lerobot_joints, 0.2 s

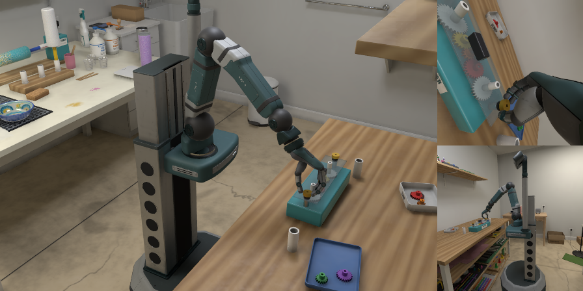R joints 15 5 123 9 -34, 539 -138 114, 7 -37 -93, 98 19 0, 25, tips 15 25 124, 24 65 125, 7 65 126. Torso joints 486. Base. Camera 861 -1313 925, -42 77 -48, 88 48 0
{"j1.pos": 15.4, "j2.pos": 5.1, "j3.pos": 123.4, "j4.pos": 9.2, "j5.pos": -33.7, "grip.pos": 26, "thumb_x.pos": 14.9, "thumb_y.pos": 25.2, "thumb_z.pos": 124.2, "index_x.pos": 24.1, "index_y.pos": 64.9, "index_z.pos": 125.3, "middle_x.pos": 6.5, "middle_y.pos": 65.2, "middle_z.pos": 125.8, "t1.pos": 485.7, "forward.pos": 0.0, "left.pos": 0.0, "turn_left.pos": 0.0}

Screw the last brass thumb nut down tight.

{"j1.pos": 16.7, "j2.pos": 6.3, "j3.pos": 120.5, "j4.pos": 14.3, "j5.pos": -18.8, "grip.pos": 23, "thumb_x.pos": 15.4, "thumb_y.pos": 27.8, "thumb_z.pos": 123.6, "index_x.pos": 24.1, "index_y.pos": 61.7, "index_z.pos": 125.2, "middle_x.pos": 6.6, "middle_y.pos": 63.5, "middle_z.pos": 124.6, "t1.pos": 485.7, "forward.pos": 0.0, "left.pos": 0.0, "turn_left.pos": 0.0}
